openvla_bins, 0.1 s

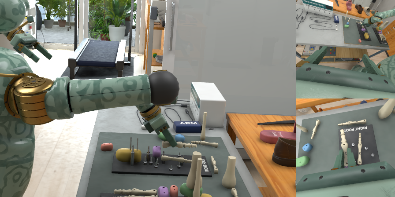R 82 146 1475, 54 78 32, 14 29 -95, 11. L -413 -161 1716, 76 65 -3, -19 18 -97, 110. Base. Camera 635, 6 -96 -28

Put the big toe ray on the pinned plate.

128 129 128 128 129 128 0 128 128 128 128 128 128 255 128 128 128
